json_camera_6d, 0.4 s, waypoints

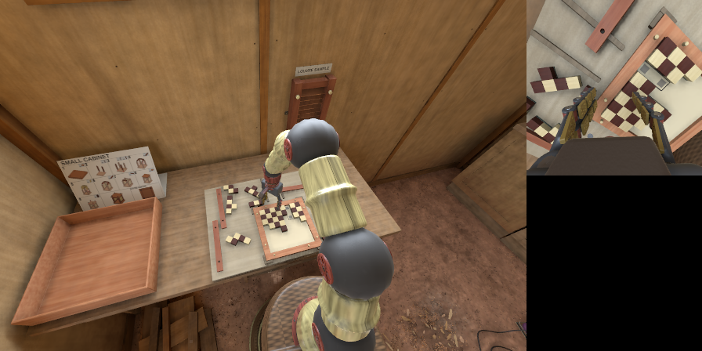R 42 144 1039, 1 63 78, 82 44 -37, 74. Base. Camera 969, 0 -63 -77
{"arm": {"position": [0.042, 0.144, 1.039], "rotation": [0.577, -0.636, 0.512, 0.817, 0.445, -0.367], "gripper": 0.074}, "base": [0.000, 0.000, 0.000]}

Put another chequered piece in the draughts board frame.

{"arm": {"position": [-0.018, 0.128, 1.052], "rotation": [-0.062, -0.775, 0.629, 0.998, -0.046, 0.043], "gripper": 0.095}, "base": [0.000, -0.001, 0.000]}
